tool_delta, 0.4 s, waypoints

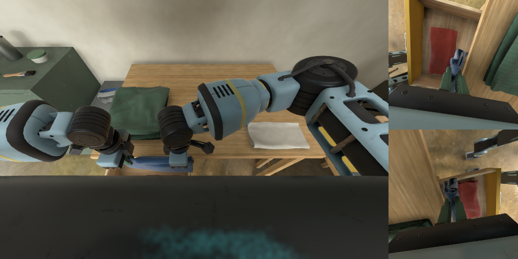R -42 450 161, 1 100 -1, 0 -1 -100, 10. L -233 451 159, 0 100 -2, 0 2 100, 10. Base. Head 0 57. Camera 1353, 0 84 54, 100 0 0

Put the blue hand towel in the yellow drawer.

R442502552500500500495 L556499552500500500495 B500500500
